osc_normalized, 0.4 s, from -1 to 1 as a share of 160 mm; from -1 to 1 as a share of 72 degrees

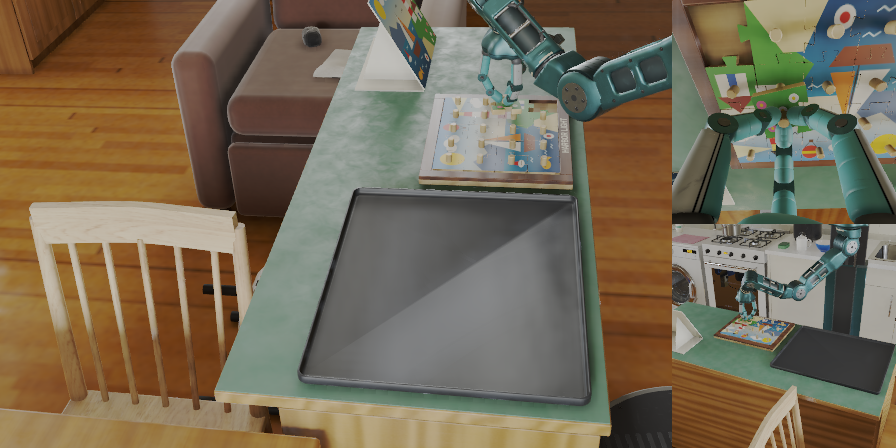R 348 -465 76, 1 -1 -100, 69 72 0, 7, tips 0 -12 151, 11 6 151, -10 6 151. Base. Camera 618 1096 879, 5 -82 -57, -100 0 -7

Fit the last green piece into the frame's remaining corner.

[-0.458, -0.246, -0.034, 0.009, 0.008, -0.137, 1.00, 0.000, 0.000, 0.000, 0.000, 0.000, 0.000, 0.000, 0.000, 0.000, 0.000, 0.000, 0.000]
